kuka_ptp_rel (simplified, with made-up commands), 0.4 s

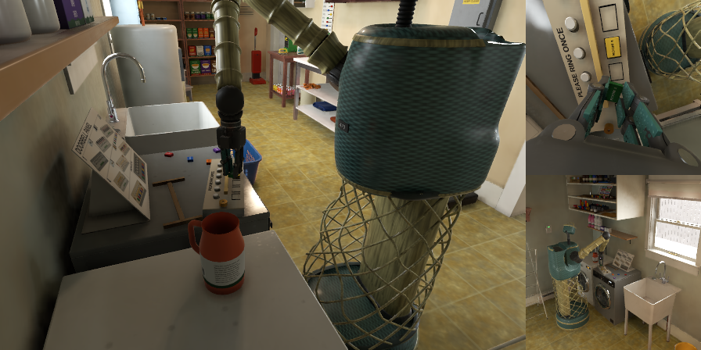R joints 133 24 36 130 107 43 28, 541 -93 102, 0 -1 -100, -78 62 -1, 23. Torso joints 669. Base. Camera 718 813 573, -26 -84 -47, -96 29 1

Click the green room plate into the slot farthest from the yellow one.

PTP_REL {A1 -5.11, A2 -4.89, A3 5.35, A4 -3.35, A5 -0.93, A6 1.04, A7 -15.77}
GRIP(0.0)
